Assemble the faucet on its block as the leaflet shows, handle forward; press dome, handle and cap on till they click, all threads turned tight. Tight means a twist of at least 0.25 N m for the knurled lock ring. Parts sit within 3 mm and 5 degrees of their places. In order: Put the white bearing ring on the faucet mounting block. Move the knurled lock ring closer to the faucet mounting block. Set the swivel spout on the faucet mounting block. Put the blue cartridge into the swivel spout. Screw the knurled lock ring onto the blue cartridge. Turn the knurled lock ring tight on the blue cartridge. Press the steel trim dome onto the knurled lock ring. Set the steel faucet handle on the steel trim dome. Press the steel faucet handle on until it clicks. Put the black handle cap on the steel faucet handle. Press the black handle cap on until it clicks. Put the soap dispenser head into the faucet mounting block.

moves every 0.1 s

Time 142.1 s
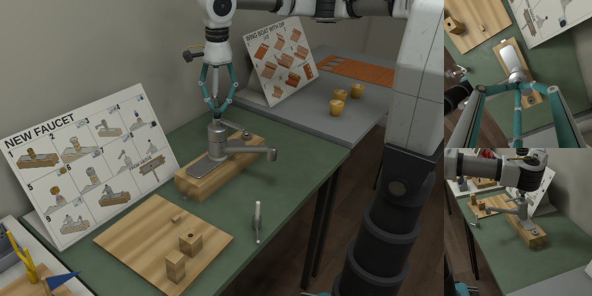C534 R496623481500600500508500600004t500492699i507504698m492504699e574560523

Ri501500501
Ri501500502m501500501
Rt500503499i498498500m504498499
Rt500507498i493496498m508496497
R500508499
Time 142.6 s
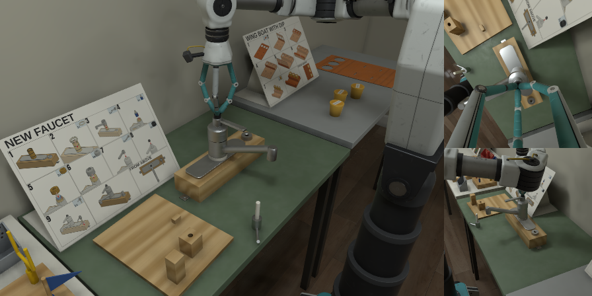C534 R496623481500600500508500600003t500492699i506504698m492504699e574560523

R500499499
R500491500
R500489500
hold
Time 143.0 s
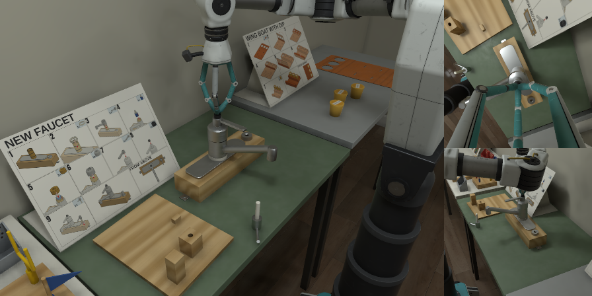C534 R496623481500600500508500600000t500494699i504503698m494504698e574559523

Rt500497501i503501502m498501502
hold
Rm499500501
Ri501501500
Rt500497499i503502500m498501500
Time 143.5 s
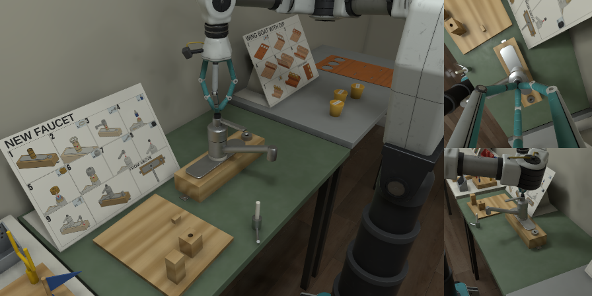C534 R496621482500600500508500600003t500492700i507504700m493504700e574559523

Rt500496499
Rt500496500
Rt500494501
Rt500493501
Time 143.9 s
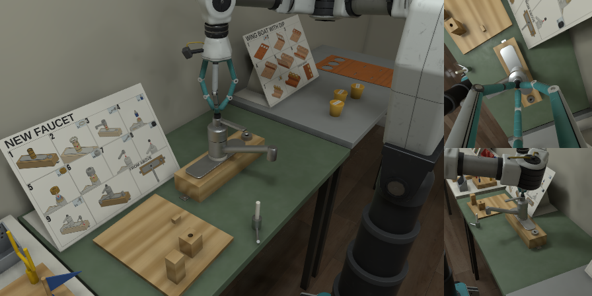C534 R496621482500600500508500600011t500486699i509506700m491505700e574559523

hold
Rt500494501
Rt500494500
Rt500494500
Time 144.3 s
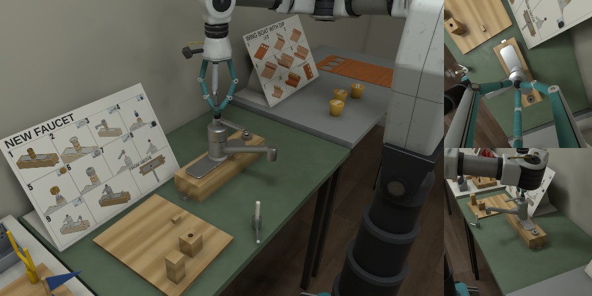C534 R496621482500600500508500600017t500477700i510506700m491505700e574559523

Rt500494500
Rt500494500
Rt500494500
Rt500494500
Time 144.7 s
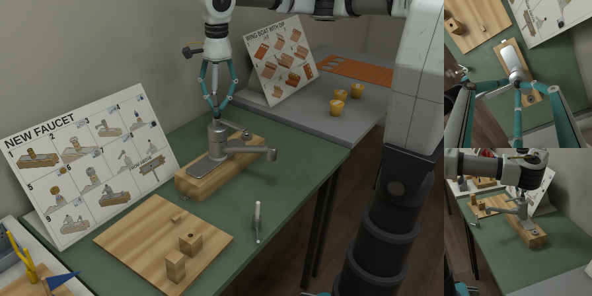C534 R496621482500600500508500600022t500469700i510506700m491505700e574559523

Rt500493500
Rt500493500
Rt500493500
Rt500494500
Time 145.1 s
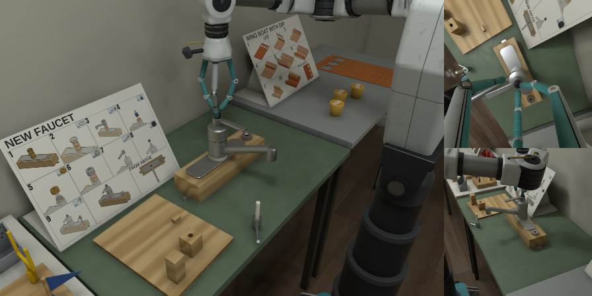C534 R496621482500600500508500600028t500460700i510506700m491505700e574559523

Rt500494500
Rt500495500
hold
hold
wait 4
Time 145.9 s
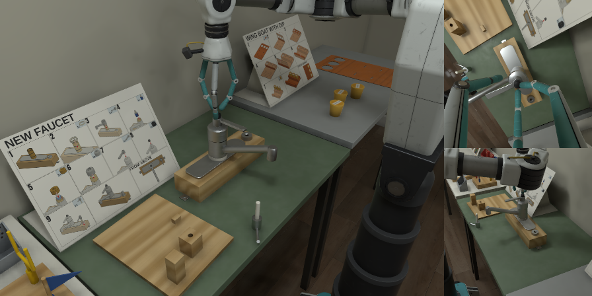C534 R496621482500600500508500600033t500453700i510506700m491505700e574559523

R503502481500499495500
R506507464500499489500e473497483
R508516448500498484500e461495474
R509523442500498481500e457492469
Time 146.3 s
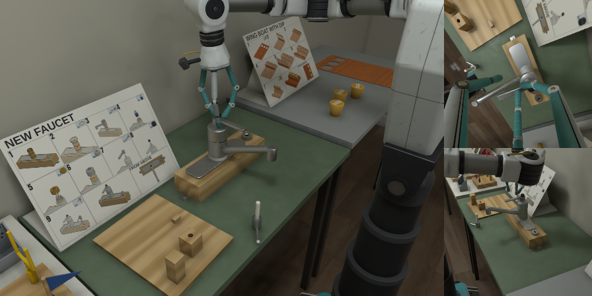C534 R499624471512599500507499600033t500453700i510506700m491505700e567558519

R510529440500498480500e456500463
R510533440499498480500e457504459
R510536441499498480500e459509455
R510538442499498480500e461514451
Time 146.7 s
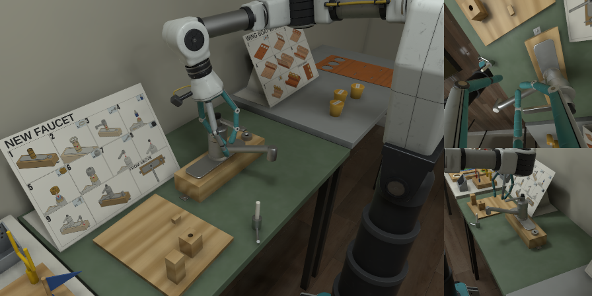C534 R503634453533594500504499600033t500453700i510506700m491505700e553558506

R510541443499499480500e463516447
R510543444499499481500e465521442
R509546448499499481500e470529437
R510549452498498481500
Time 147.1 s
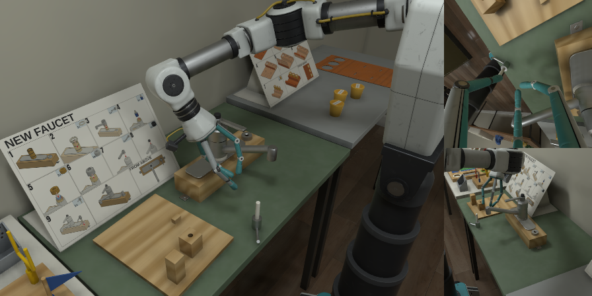C534 R507646438551586500503499600033t500453700i510506700m491505700e542565488

R514553463499498484500
R519553474499499488500
R521544486
R519531493
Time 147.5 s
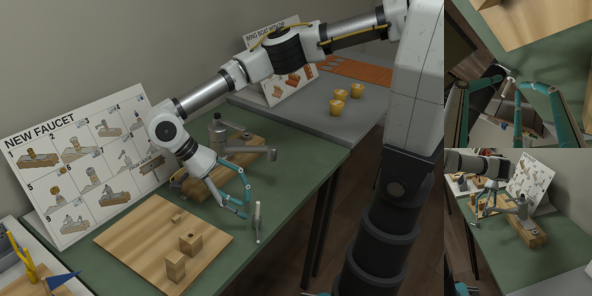C534 R514663428564576500501500600033t500453700i510506700m491505700e539577472

R513517497
R507508499
hold
hold
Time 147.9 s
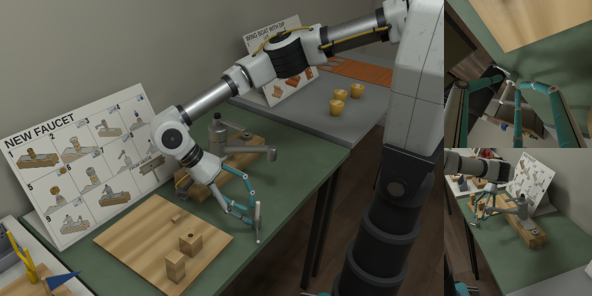C534 R516666428564577499501500600033t500453700i510506700m491505700e540579473

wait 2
R505504499
R509510499
R513514498
R513515498
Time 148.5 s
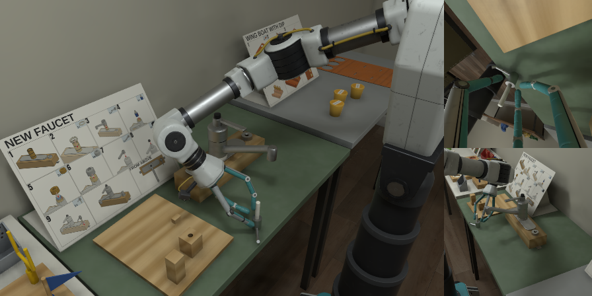C534 R518668428564577499501500600033t500453700i510506700m491505700e541581474

R511513497
R509510497
R506506496
hold
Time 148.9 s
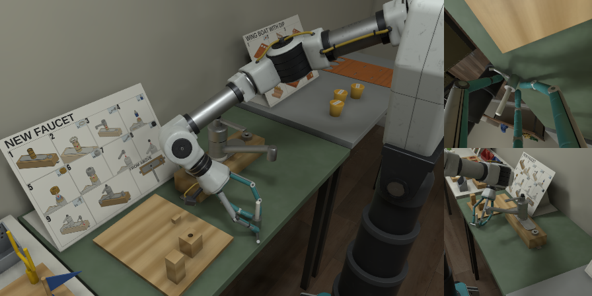C534 R521672427564577500501500600033t500453700i510506700m491505700e543583474

hold
hold
hold
Rt500510500i498499500m502499500
hold
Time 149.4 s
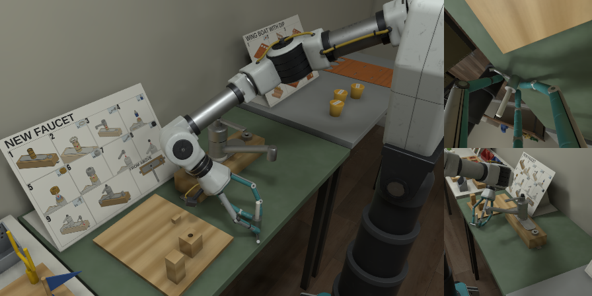C534 R522673427564577499501500600030t500456700i509505700m491505700e543583474

Rt500510500
R500499499t500509500
Rt500509500
Rt500509500
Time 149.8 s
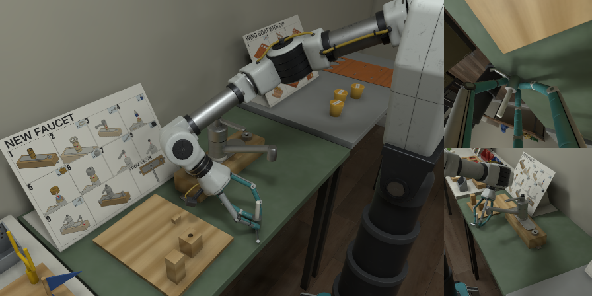C534 R521673427564577499501500600020t500469700i508505700m492505700e543583474

Rt500510498m500499499
Rt500512498i500498499m500497499
Rt500512497i499496498m501495498
Rt500512497i499493498m501492498
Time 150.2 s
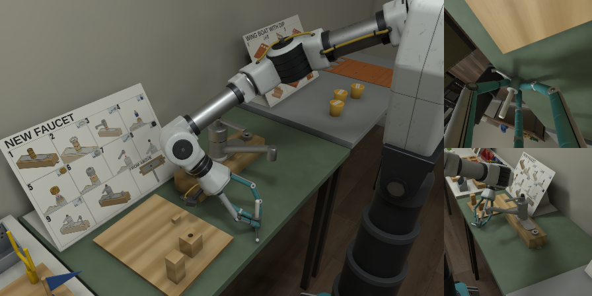C534 R521673427564577499501500600019t500474700i508507700m492507700e543583474

Rt500511497i499490497m502489497
Ri498490498m504488497
hold
hold
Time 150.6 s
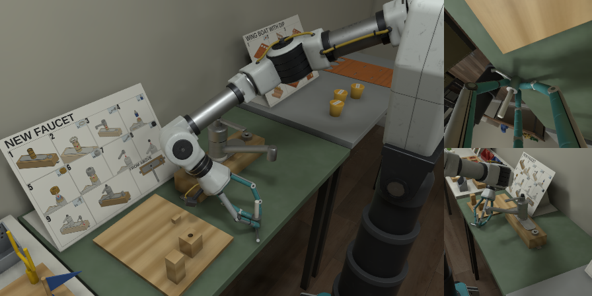C534 R521673427564577499501500600018t500473700i508505699m492505699e543583474

hold
Re495491499
Re491484498
R500499499e489479497
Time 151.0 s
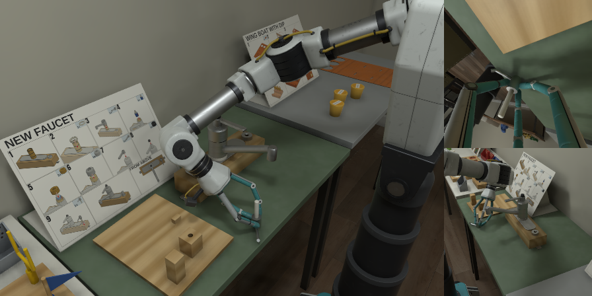C534 R522673427564577499501500600018t500472700i508505699m492505699e542581474

R500497499e490478499
R500483499499500502500e492474509
R501467500498499505500
R503447502497498511500
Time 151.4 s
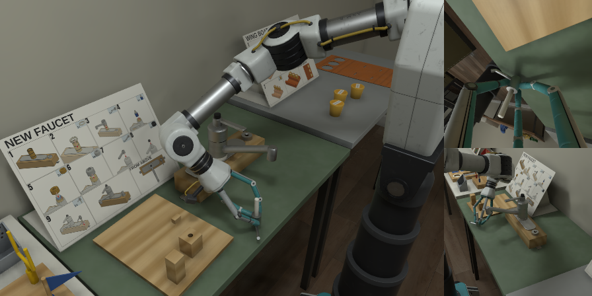C534 R521669427563578499501500600018t500472700i508505699m492505699e539573476

R505432503495497517500
R508423506494496522500
R511419509493496524500
R514420515493495525500
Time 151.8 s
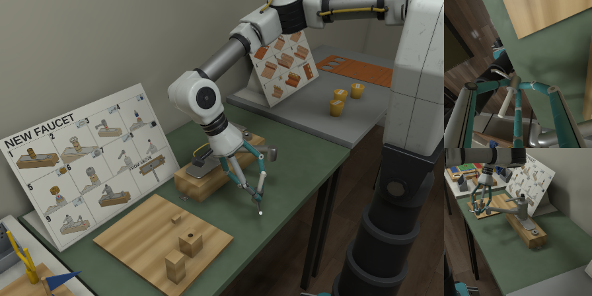C534 R521651428548588497497505600018t500472700i508505699m492505699e544554495

R517423520494495524500
R521428529494494524500
R525436538495494525500e570451561
R530449548495494525500
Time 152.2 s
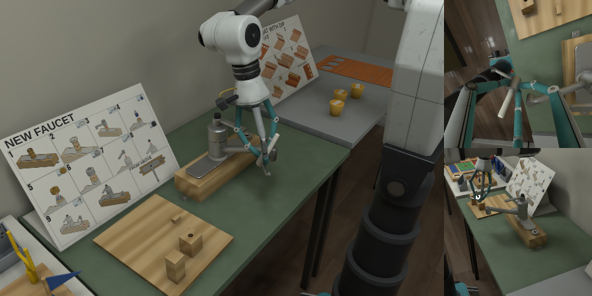C534 R525626437519598492488510599018t500472700i508505699m492505699e560537515

R535463557496494525500
R537483562496494525500
R538501564497494525500
R537519563498495525500e635522532
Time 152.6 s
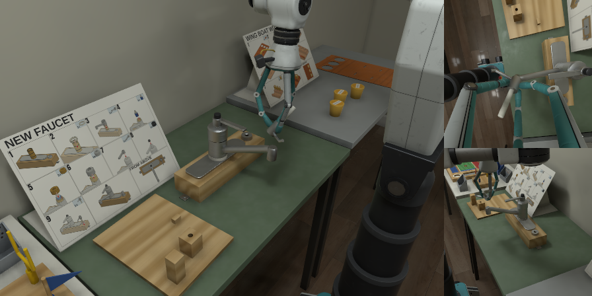C534 R533618453494599488480511597018t500472700i508505699m492505699e595532534

R535532559498495525500
R533542554499495525500
R531551549499495525500
R528558544500495526500
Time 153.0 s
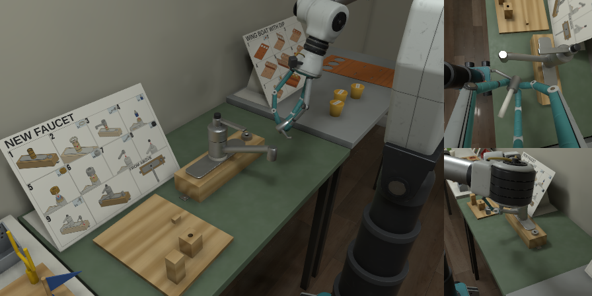C534 R542628472468593484472507596018t500472700i508505699m492505699e637542538

R525563539501495526500
R523568533501496526500
R520572527501496526500e542515482
R516577522502497527500e509515495
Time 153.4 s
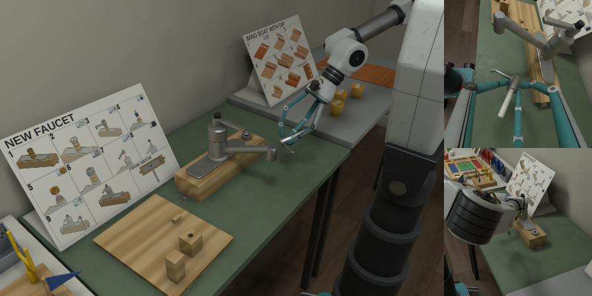C534 R548650485442579480465498594018t500472700i508505699m492505699e661550530

R513576517503497526500e483521504
R509562508502498520500
R507545502
R503525499e490516501
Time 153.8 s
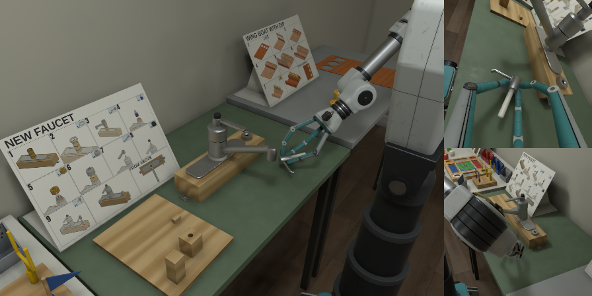C534 R550670490426563479464489593018t500472700i508505699m492505699e657557531

R500512498501500502500e496509500
Re499505499
hold
hold
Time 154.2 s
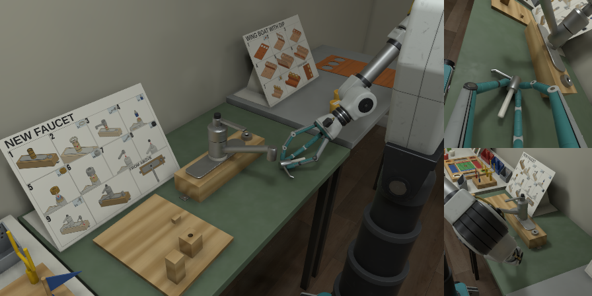C534 R550673490424562479464487592018t500472700i508505699m492505699e656559531

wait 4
R499499497
hold
hold
hold
R500501497
R500504497500500501500
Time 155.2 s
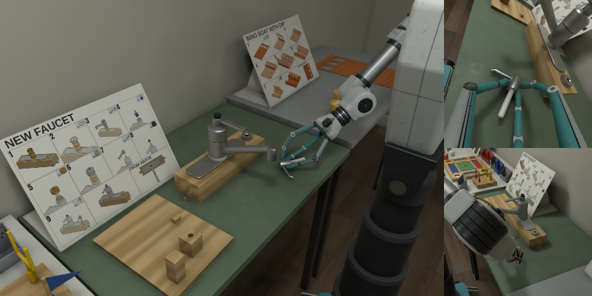C534 R550673490425562479464487592018t500472700i508505699m492505699e656560531

R500505497
hold
R500502497500500500500
hold
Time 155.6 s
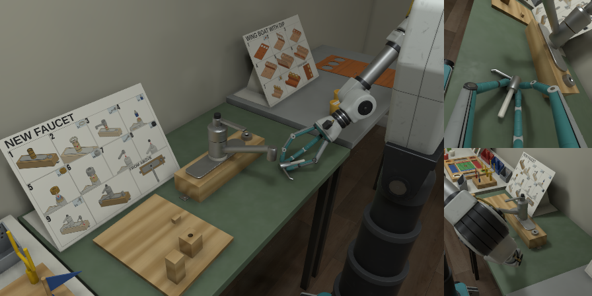C534 R550675490424562479464487592018t500472700i508505699m492505699e655561531

hold
R500499498
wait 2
Rt500492500i505503500m495503500
hold
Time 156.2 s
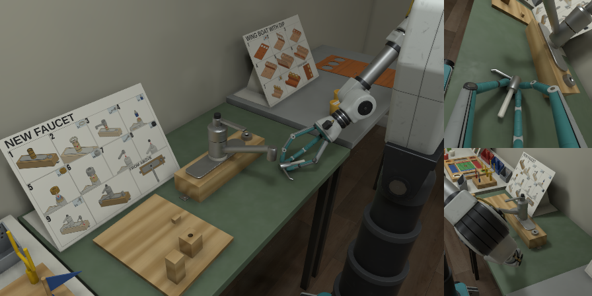C534 R550675490424562479464487592020t500471700i509505699m492505699e655561531

Rt500491500i504503499m496503499
Rt500491500i502502500m497502500
Rt500492500i500500501m499500501
Ri500500501
